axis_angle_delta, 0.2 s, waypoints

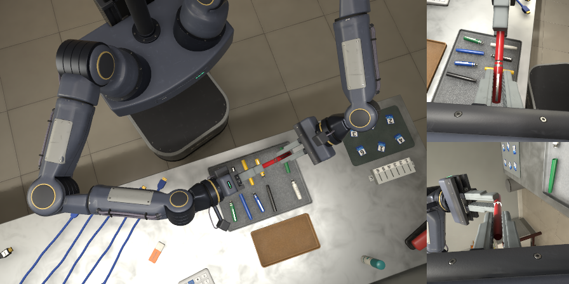R 530 -1 187, 15 95 -25, -14 -23 -96, 11. L 543 80 177, -13 -72 -68, -98 17 0, 12. Base. Camera 538 -151 1011, -16 12 -98, 58 81 0

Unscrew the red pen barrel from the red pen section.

right position: 0.0 0.0 0.0; rotation: 0.38 0.84 -0.39 0.9; gripper: 2.1
left position: 0.0 0.1 0.0; rotation: 0.88 -0.02 -0.47 0.3; gripper: 0.0
base: 0.0 0.0 0.0
